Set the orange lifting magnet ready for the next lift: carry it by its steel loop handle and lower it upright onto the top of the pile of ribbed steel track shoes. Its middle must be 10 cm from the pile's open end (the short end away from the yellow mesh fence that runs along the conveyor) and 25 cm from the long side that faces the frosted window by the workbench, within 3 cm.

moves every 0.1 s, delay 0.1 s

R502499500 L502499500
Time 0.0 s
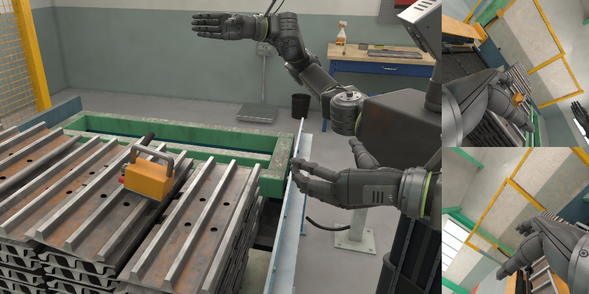C526 R495529471438491422422499562080t513490603i518589604m503590605r489590602l476588586e568575546 L539563369467495594592477531081t513510603i518411604m503411605r489410602l476412586e613623316

hold
Ri501500500r500491501l500498501
Rm501500500r500464495l502480506
Ri502500500m502500500r502446473l505455497
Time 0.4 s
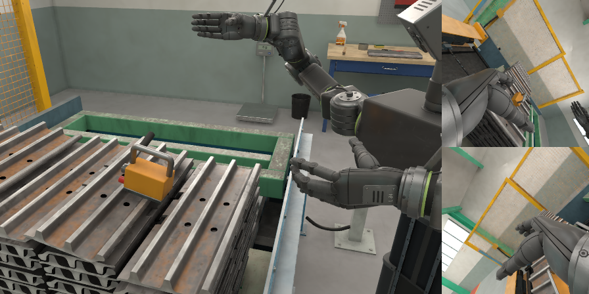C526 R495529471438491422422499562080t513490603i518589604m503590605r489588602l476587586e568575546 L539563369467495594592477531081t513510603i518411604m503411605r489410602l476412586e613623316

Rr502455456l506448474
Rl504466460
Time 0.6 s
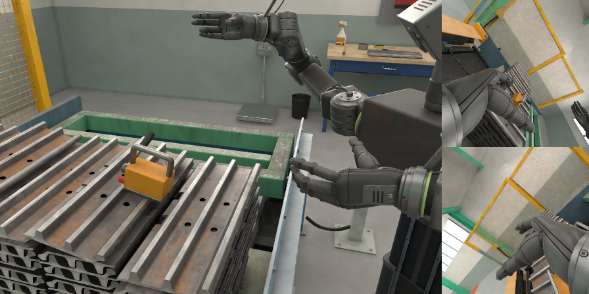C526 R495529471438491422422499562080t513490603i519589604m504590605r489555597l478567591e568575546 L539563369467495594592477531081t513510603i518411604m503411605r489410602l476412586e613623316

Rr501496480l502488467
Rl500499486
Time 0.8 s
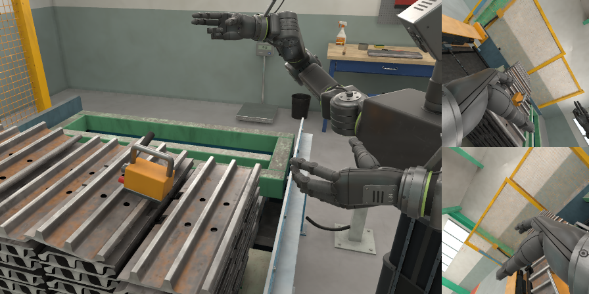C526 R495529471438491422422499562080t513490603i520589604m505590605r491533564l482532566e568575546 L539563369467495594592477531081t513510603i518411604m503411605r489410602l476412586e613623316

Rr500500498l501500498
R501502500502499502500r500501496l500501498
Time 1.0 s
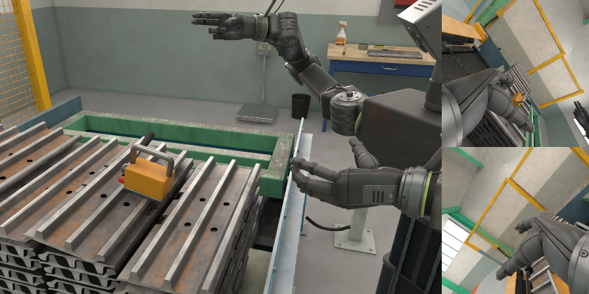C526 R495529471438491422422499562080t513489603i520589604m505590605r492533559l482532552e568575546 L539563369467495594592477531081t513510603i518411604m503411605r489410602l476412586e613623316

R499506500505498504500r500501497l500501498
R496512499510497507500
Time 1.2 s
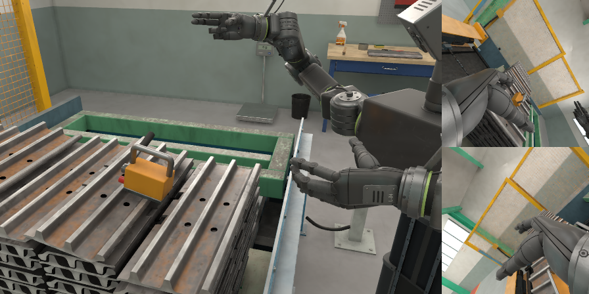C526 R495529471438491422422499562080t513489603i520589604m505590605r492533558l482532552e568575546 L539563369467495594592477531081t513510603i518411604m503411605r489410602l476412586e613623316

R493518499514496510500
R492522499517496512500 L501500500
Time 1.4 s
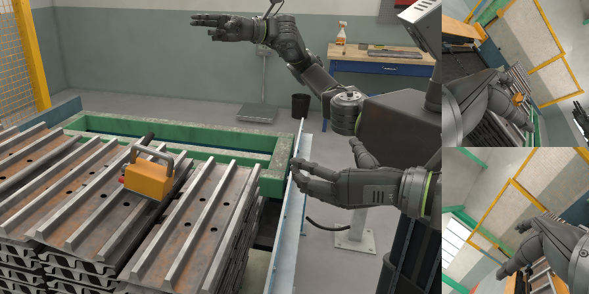C526 R494531471440492420421493561080t513489603i520589604m505590605r492534556l482533550e571575547 L539563369467495594592477531081t513510603i518411604m503411605r489410602l476412586e613623316

R491525499518495512500 L501500500
R491525498519495512500
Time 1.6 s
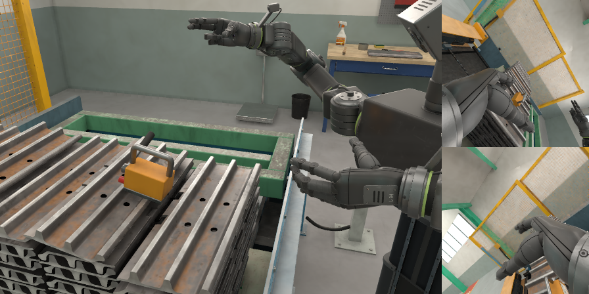C526 R492535470442496418420482557080t513489603i520589604m505590605r492534556l482533550e574576547 L539563369467495594592477531081t513510603i518411604m503411605r489410602l476412586e613623316

R491525498519495512500
R491524498519495513500
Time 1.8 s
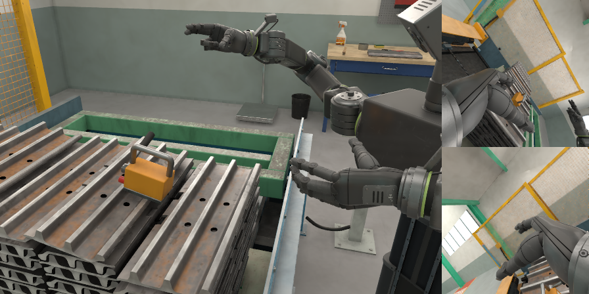C526 R490539470445501417420470552080t513489603i520589604m505590605r492534556l482533550e576577548 L539563369467495594592477531081t513510603i518411604m503411605r489410602l476412586e613623316

R491524498519494513500i500498501e498514501
R491524498519494513500t500502501i500497501m500499500e494519501
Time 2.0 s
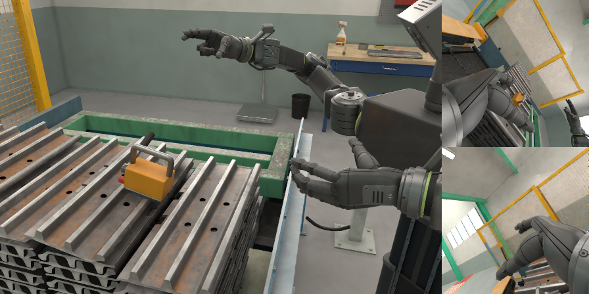C526 R489544470447506415421458546080t513489603i520589604m505590605r492534556l482533550e577578548 L539563369467495594592477531081t513510603i518411604m503411605r489410602l476412586e613623316

R491525498519494513500t500509503i500493502m500496501r500500498l500500499e492519500
R491524498518495513500t500504501i500497500m500495500r500500499l501500500e492517500
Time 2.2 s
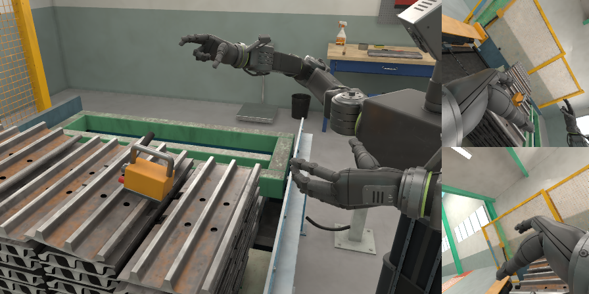C526 R487548469450512414424447537080t513490603i520588605m505589605r492534556l482533550e576581548 L539563369467495594592477531081t513510603i518411604m503411605r489410602l476412586e613623316

R491524497518495512500t500513502i500493501m500492500r500500499l500500499e491515500
R491523497518495512500t500501500i500500499m500499500r500500501l500500501e491512499 Le499501501
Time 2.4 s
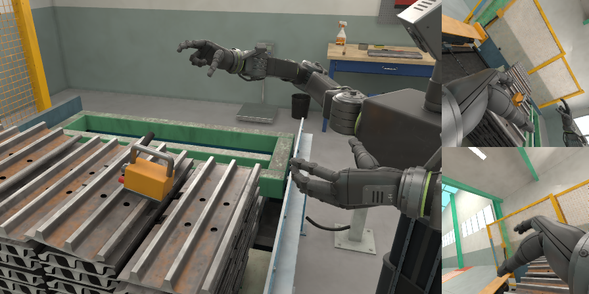C526 R485553469451518415427438529077t513495605i520583606m505586606r492534555l482533550e575585548 L538563369467495594592477531081t513510603i518411604m503411605r489410602l476412586e613623316

R491523497519495513500t500501500m500499500e491507498
R491524496519495513500t500507501i500495500m500495500r500500499l500500499e492503498
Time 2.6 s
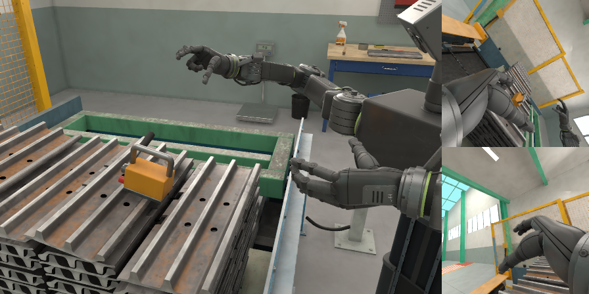C526 R483557469452523415431430520070t513499605i520581606m505583606r492534555l482533550e573587548 L539563369467495594592477531081t513510603i518411604m503411605r489410602l476412586e613623316

R491525496519494513500t500497499i500498500m500498499r499500500l501500500
R491524496519494512500t500499499i500495500m500496500r499500500
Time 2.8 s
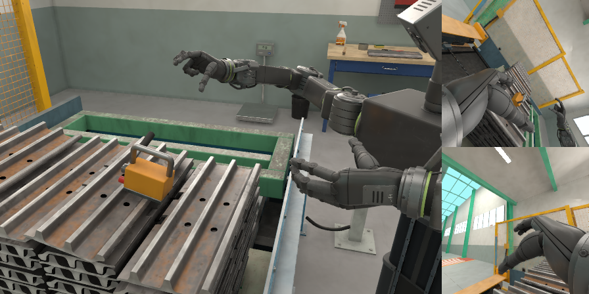C526 R481562468453529417437423509071t513499606i520582605m505583606r492534555l482533550e572588548 L539563369467495594592477531081t513510603i518411604m503411605r489410602l476412586e613623316

R491523496519495513500t500497498m500496500r500500501l500500501e490492498 Le500501500
R491523496519495513500t500501499i500496500m500495500
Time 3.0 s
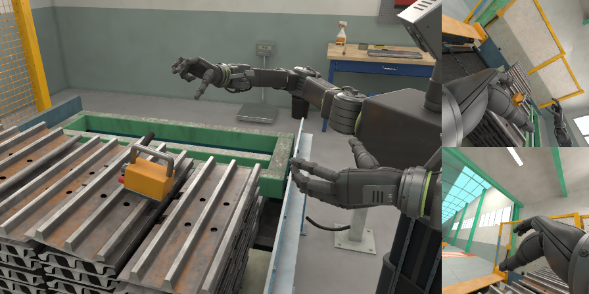C526 R479566467453535419443418498068t513499605i520579605m505581605r491534555l482533550e570588547 L539563369467495594592477531081t513510603i518411604m503411605r489410602l476412586e613623316

R491523495519495513500t500504500i500496500m500495500
R490523495519495513500t500505500i500495500m500495500e487485496
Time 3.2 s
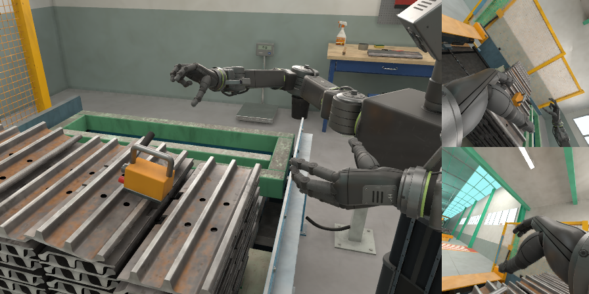C526 R478570467453540421449415487065t513499605i520576605m505577605r491534556l482533550e569586547 L539563369467495594592477531081t513510603i518411604m503411605r489410602l476412586e613623316

R490523495519495513500t500505500i500496500m500495500e487483496
R490523495518495513500t500504500i500495500m500495500e485485495
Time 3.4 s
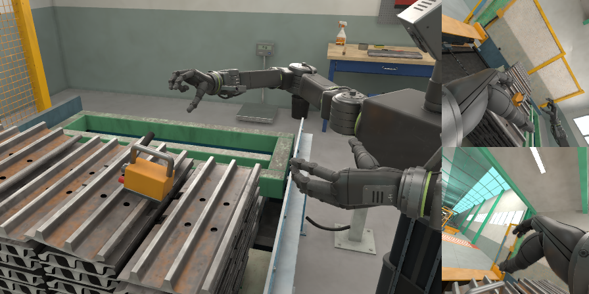C526 R476575466452545425456413475060t513502605i520573605m505574605r492534556l482533550e567584546 L539563369467495594592477531081t513510603i518411604m503411605r489410602l476412586e613623316

R491523494519495513500t500504500m500496500e484486494
R491523493519494513500t500505500i500495500m500495500e484487494
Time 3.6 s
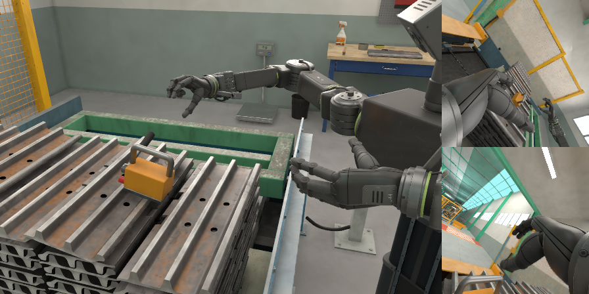C526 R473579466450550429464414465054t513504605i520571605m505571605r492534556l482533550e564581546 L538563369467495594592477531081t513510603i518411604m503411605r489410602l476412586e613623316

R490523493519494513500t500505500m500496500e481488492
R489522492519495512500t500504500i500495500m500495500e481491492
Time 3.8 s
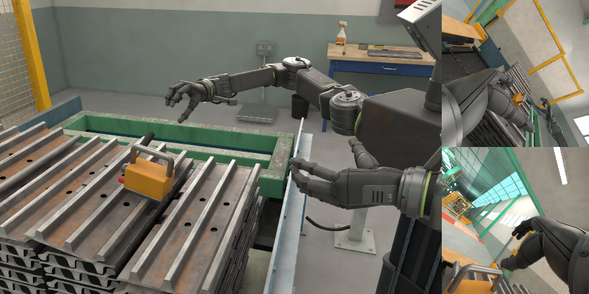C526 R471583465449553433472416454049t513507605i520568605m505569605r492534556l482533550e562579545 L539563369467495594592477531081t513510603i518411604m503411605r489410602l476412586e613623316

R489521491518495512500t500504500e480492491
R491518491516496511500t500504500e483492492
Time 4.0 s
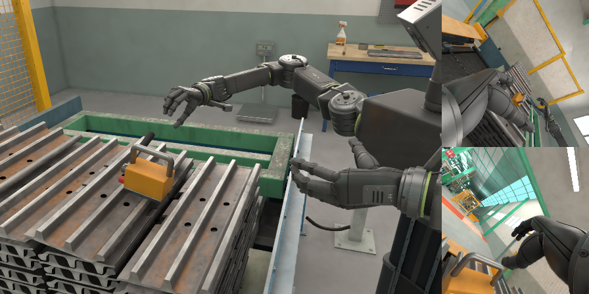C526 R469588463447557437480420444044t513509605i520566605m505566605r492534556l482533550e558577543 L539563369467495594592477531081t513510603i518411604m503411605r489410602l476412586e613623316

R493514492513496509500t500504500e485491492
R496508494509498506500t500507499i500496499m500496499r500500499l500500499e489494494
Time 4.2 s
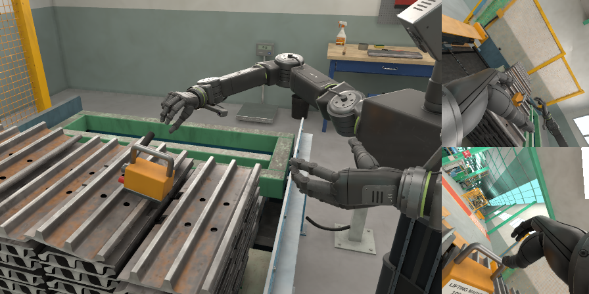C526 R467591462445559442487425435040t513512605i520564605m505564605r492534556l482533550e555576542 L538563369467495594592477531081t513510603i518411604m503411605r489410602l476412586e613623316

Rt501513498i500493499m500493498r500500497l501500498e493497496
R501500498t500502500i500499500m500499500r500500499l501500500
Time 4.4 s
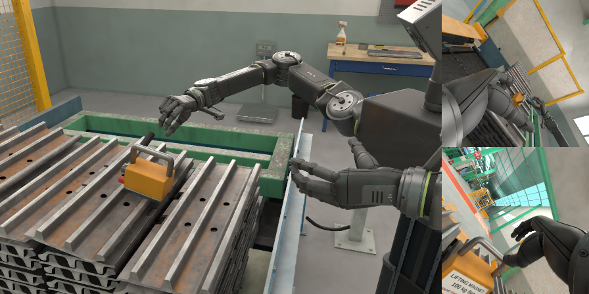C526 R466593461443561444492429430036t513514604i520563605m505563605r492534556l482533550e553575541 L538563369467495594592477531081t513510603i518411604m503411605r489410602l476412586e613623316

Rt499497501i500503501m500503501r500500501
Rt499494501l500500501
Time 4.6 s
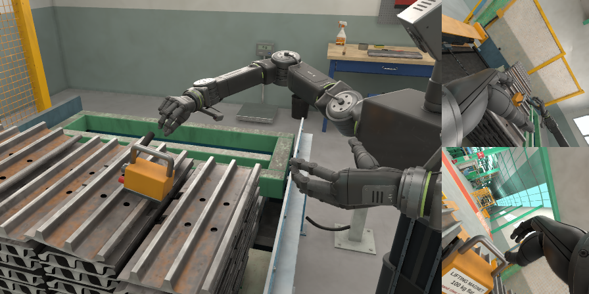C526 R465594461443561445492429429025t513521603i520559605m505559604r492534554l482533549e553574541 L538563369467495594592477531081t513510603i518411604m503411605r489410602l476412586e613623316

hold
hold
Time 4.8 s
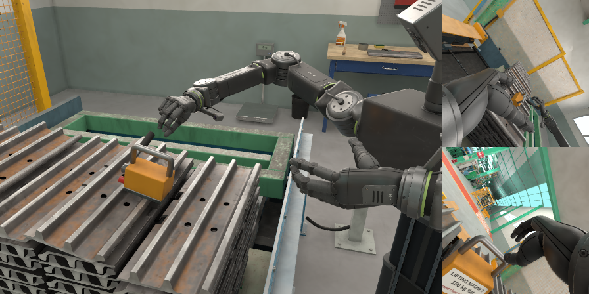C526 R465594461443561445492429430034t513516605i520563606m505563605r492534555l482533550e553574541 L539563369467495594592477531081t513510603i518411604m503411605r489410602l476412586e613623316

hold
R504499500
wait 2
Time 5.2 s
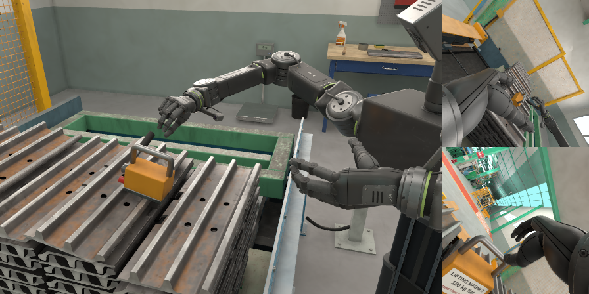C526 R465594461443561445492429430035t513515605i520563606m505563605r492534556l482533550e553574541 L538563369467495594592477531081t513510603i518411604m503411605r489410602l476412586e613623316

R502498499
hold
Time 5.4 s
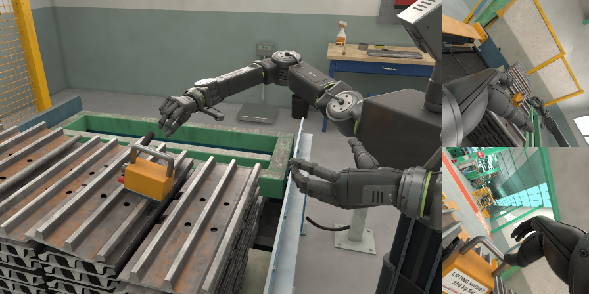C526 R466594461443561445492429430035t513515605i520563606m505563605r492534556l482533550e553574541 L539563369467495594592477531081t513510603i518411604m503411605r489410602l476412586e613623316

hold
R498505495
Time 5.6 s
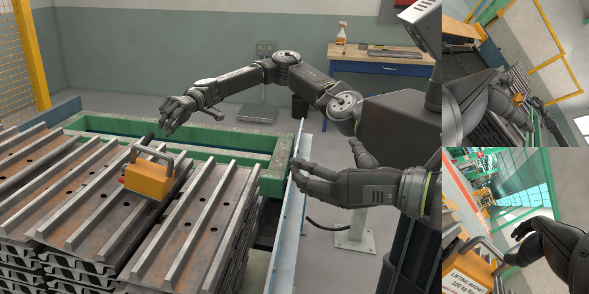C526 R466593460443561445492429430035t513515605i520563606m505564605r492534556l482533550e553574541 L539563369467495594592477531081t513510603i518411604m503411605r489410602l476412586e613623316

R493511491e486506494
R486519484500499501500e478514491
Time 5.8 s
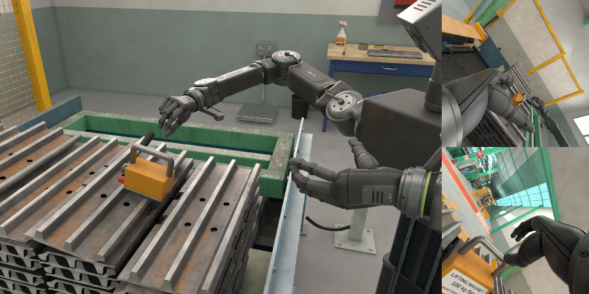C526 R465594460443561445492429430035t513515605i520563606m505564605r492534556l482533550e553574541 L539563369467495594592477531081t513510603i518411604m503411605r489410602l476412586e613623316

R482522480e473517487
R482521480e475518487
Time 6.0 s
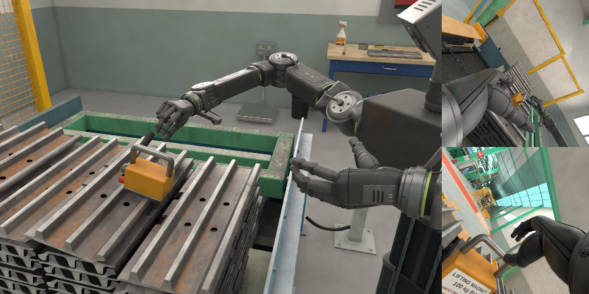C526 R463597458443561445493429430035t513515605i520563606m505564605r492534556l482533550e549576539 L539563369467495594592477531081t513510603i518411604m503411605r489410602l476412586e613623316

R486517484e481513489
R490513488t500502500i500498500m500499500e485512491
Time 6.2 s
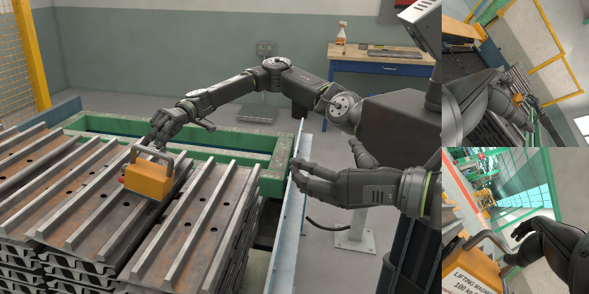C526 R460601454443561445494429429035t513515605i520563606m505564605r492534556l482533550e545579537 L538563369467495594592477531081t513510603i518411604m503411605r489410602l476412586e613623316

R493510491t500503500e487509492
R493509492t501513498i500493499m500494499r500500499l500500499e488506493
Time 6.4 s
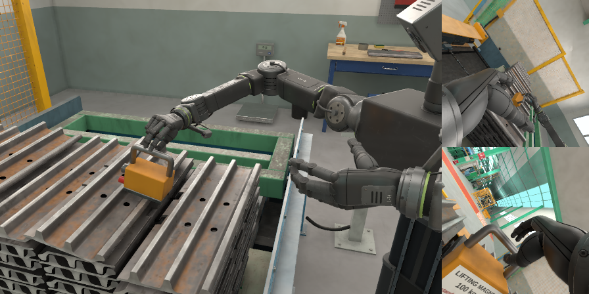C526 R457603452443561445493430429035t513515605i520563606m505563605r492534556l482533550e542581535 L538563369467495594592477531081t513510603i518411604m503411605r489410602l476412586e613623316

R496507494t500503500i500497500m500497500r500500499l501500500e491503494
Rt500508499i500495499m500496499l500500499e494502496
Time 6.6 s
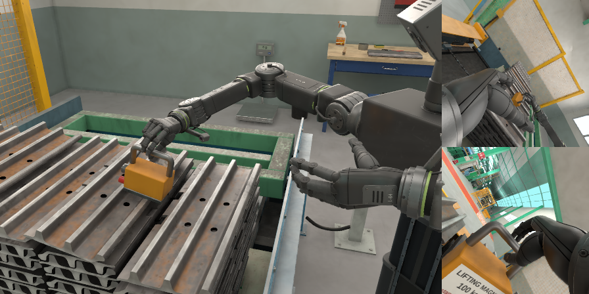C526 R455605451443561445493429429029t513519604i520560606m505562605r492534555l482533550e540582534 L539563369467495594592477531081t513510603i518411604m503411605r489410602l476412586e613623316

R501500498t500496501i500501500m500499500r500500501l500500501
Rt500498500i500499500
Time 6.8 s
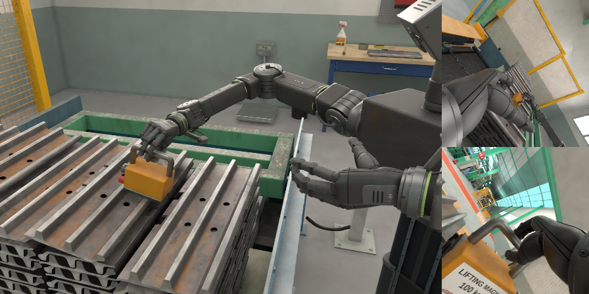C526 R455606450443561445493429429023t513523604i520558605m505559605r492534555l482533550e539583533 L538563369467495594592477531081t513510603i518411604m503411605r489410602l476412586e613623316

Rt500502500i500496500m500496500
Rt500504500i500496500
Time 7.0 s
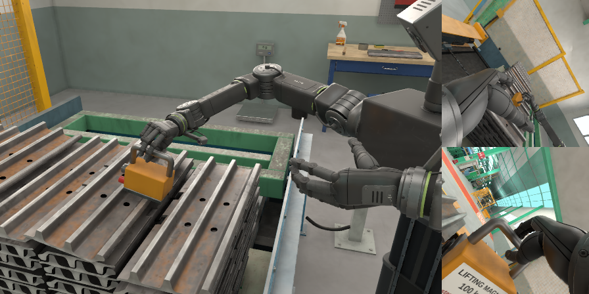C526 R454607449443561445493429430024t513522604i520558605m505559605r492534556l482533550e539583533 L538563369467495594592477531081t513510603i518411604m503411605r489410602l476412586e613623316

Ri500495500m500496500
Rt500503500i500496500m500496500
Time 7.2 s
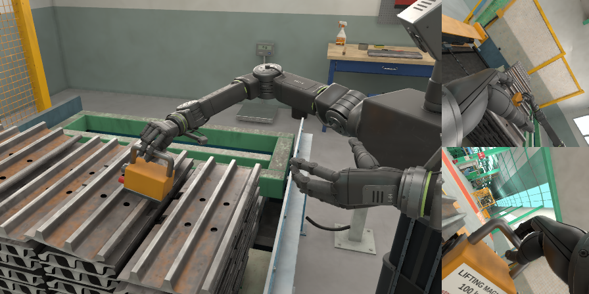C526 R455606449443560445493429430019t513524604i520555605m505556605r492534556l482533551e539583533 L539563369467495594592477531081t513510603i518411604m503411605r489410602l476412586e613623316

Rt500503500i500496500m500496500
Rt500503500i500495500m500496500
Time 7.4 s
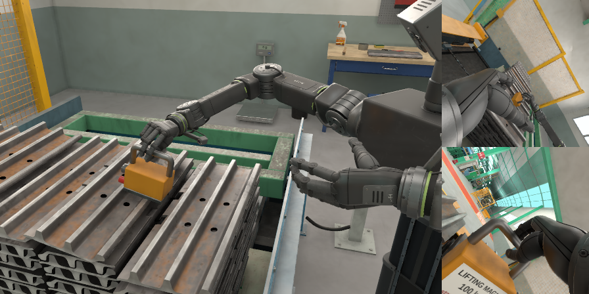C526 R454606449443560445493429430015t513526604i520552605m505554605r492534556l482533551e539583533 L539563369467495594592477531081t513510603i518411604m503411605r489410602l476412586e613623316

Rt500503500i500495500m500496500
Rt500504500i500495500m500496500
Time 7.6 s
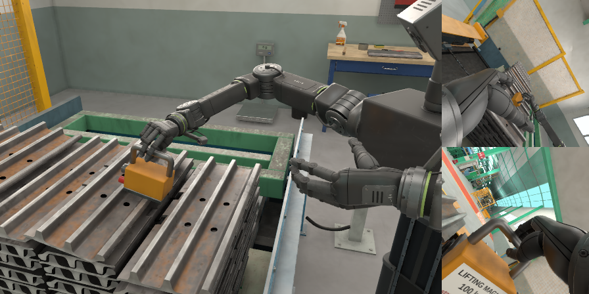C526 R454606449443560445493429430011t513527604i520550605m505551605r492534556l482533551e539583533 L538563369467495594592477531081t513510603i518411604m503411605r489410602l476412586e613623316

Ri500495500m500496500
Rt499504500i500495500m500496500
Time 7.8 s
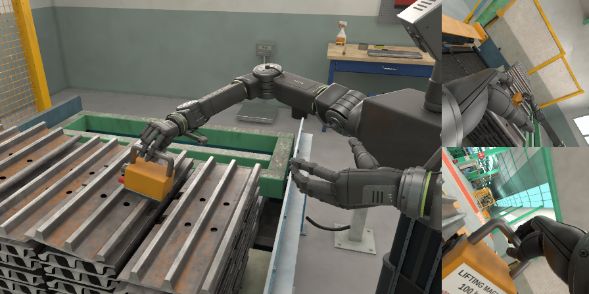C526 R454606449443560445493429430006t513529604i520547605m505549605r492534556l482533551e539583533 L539563369467495594592477531081t513510603i518411604m503411605r489410602l476412586e613623316

Rt499504500m500496500
Rt500504500i500499499m500496500
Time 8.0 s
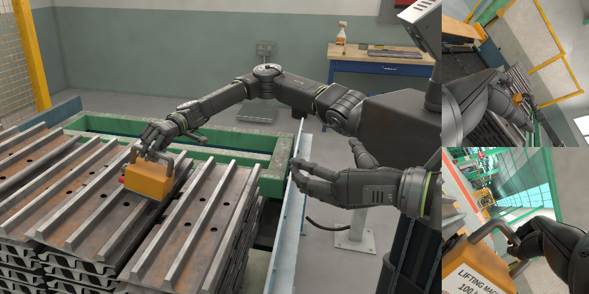C526 R454606449443560445493429430002t513531604i520544606m505547605r492534556l482533551e539583533 L539563369467495594592477531081t513510603i518411604m503411605r489410602l476412586e613623316

Rt500503499i499496499m500499500l500500499
Rt502517493i497490496m500494496r500500498l500500498
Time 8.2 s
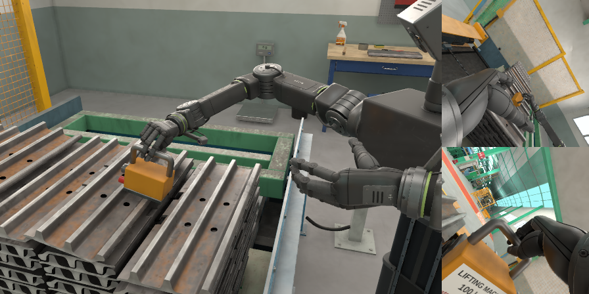C526 R454606449443561445493429430000t512531605i520544606m505544605r492534556l482533551e539583533 L539563369467495594592477531081t513510603i518411604m503411605r489410602l476412586e613623316

Rt504529484i495484492m499489492
Rt505533480i494479489m499486491r500500497l501500498
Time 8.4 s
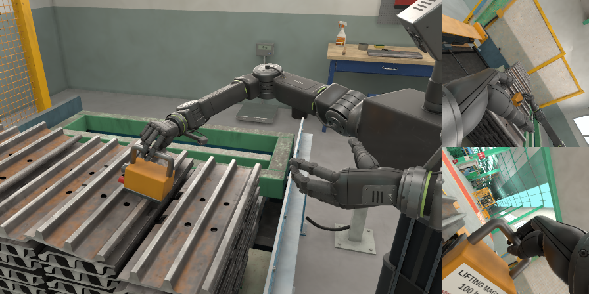C526 R454607449443560445493429430000t513533604i520545606m505543604r492534556l482533550e539583533 L538563369467495594592477531081t513510603i518411604m503411605r489410602l476412586e613623316

Rt505530481m499489493l501501498
Rt504529482r500500498
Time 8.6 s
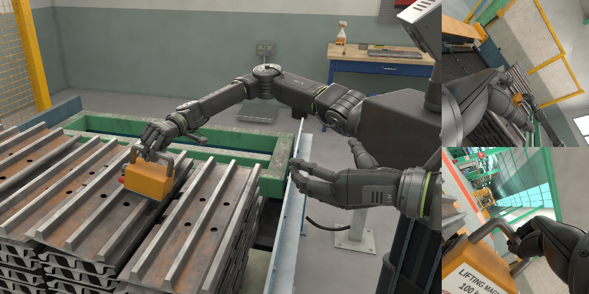C526 R454607449443561445493429430000t514537603i521542605m505539601r492534554l482533549e539583533 L538563369467495594592477531081t513510603i518411604m503411605r489410602l476412586e613623316

Rt504528483r500500498l501500498
R503495500i494481490r500500498l500500498
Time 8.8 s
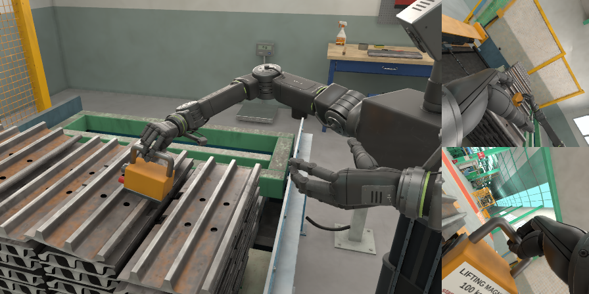C526 R454607449443561445493429430000t513537602i520542605m504537601r492534552l483534547e539583533 L538563369467495594592477531081t513510603i518411604m503411605r489410602l476412586e613623316

R502489500500499499500r500500498
R502483500500499498500
R502476500500498497500t503528483r500500498l500500498e499481497
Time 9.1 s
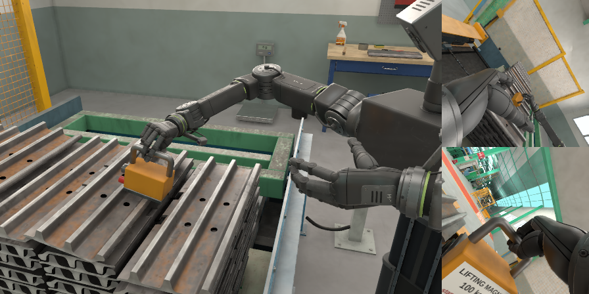C526 R454607449443561445493429430000t514537602i520542605m504537601r492534551l482534546e539583533 L538563369467495594592477531081t513510603i518411604m503411605r489410602l476412586e613623316

R506469498499498497500t504531481i495483491r500500498e499475496
R517463492499497496500e501468496
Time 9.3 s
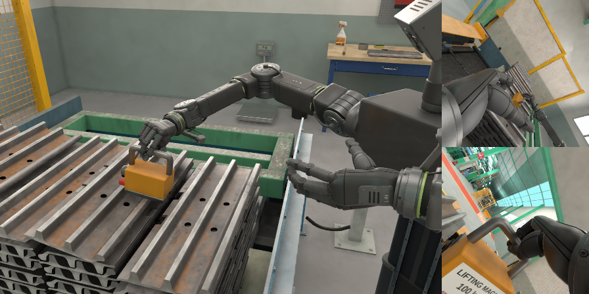C526 R453606450445562444492429430000t514533603i520540604m504537601r492534550l482534545e538581533 L537564369467495594592477531081t513510603i518411604m503411605r489410602l476412586e613623316

R531456488499497494500e505464497
R543465483499496492500r500501499l500501499e509465499
